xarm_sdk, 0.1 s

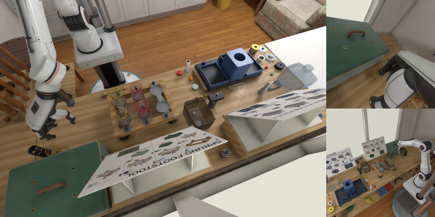R 643 -182 175, -1 -1 -100, 41 -91 0, 50, tips 21 17 177, 21 116 178, 9 61 106, -14 57 94, -30 55 85. Base. Camera 1019 174 798, -44 14 -89, 35 93 -2
arm.set_servo_cartesian([642.6, -181.7, 175.0, 180.0, 0.9, 24.1])
arm.set_gripper_position(314)
arm.move_thumb(21.0, 16.9, 176.6)
arm.move_index(21.3, 115.7, 178.2)
arm.move_middle(9.2, 61.4, 105.6)
arm.move_ring(-13.9, 57.2, 94.2)
arm.move_little(-30.1, 55.3, 84.8)
base.move(0.0, 0.0, 0.0)

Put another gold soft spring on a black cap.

arm.set_servo_cartesian([659.2, -230.6, 157.0, 179.3, 0.8, 25.6])
arm.move_thumb(21.1, 16.9, 176.6)
arm.move_index(21.3, 115.9, 178.2)
arm.move_middle(9.2, 61.5, 104.9)
arm.move_ring(-14.0, 57.1, 93.5)
arm.move_little(-30.5, 55.6, 84.7)
base.move(0.0, -0.2, 0.0)
